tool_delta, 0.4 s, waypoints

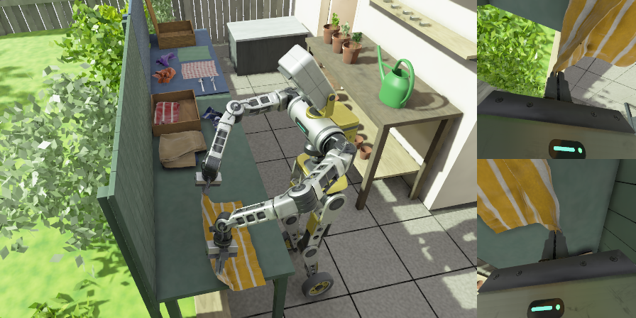R -190 1150 1079, -26 95 19, -95 -23 -20, 2. L -106 1162 678, -14 91 -38, 95 23 20, 2. Base. Camera 2112, -2 66 75, 100 3 0

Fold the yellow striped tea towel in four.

R500498500500500499498 L499502499500500500498 B500500500
